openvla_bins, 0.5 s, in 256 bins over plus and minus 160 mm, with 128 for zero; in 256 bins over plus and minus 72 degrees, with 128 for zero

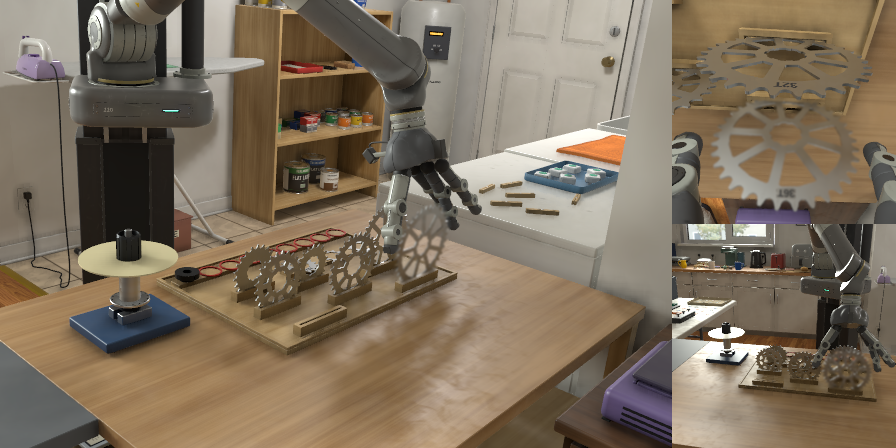R 152 9 1286, 15 98 14, 67 -21 71, 152, tips 0 -93 176, 30 124 157, 0 91 178, -30 124 157. Base. Camera 529, 7 -94 -32

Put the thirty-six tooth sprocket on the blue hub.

127 142 134 128 128 128 255 128 128 128 128 128 128 128 128 128 128 128 128 128 128 128
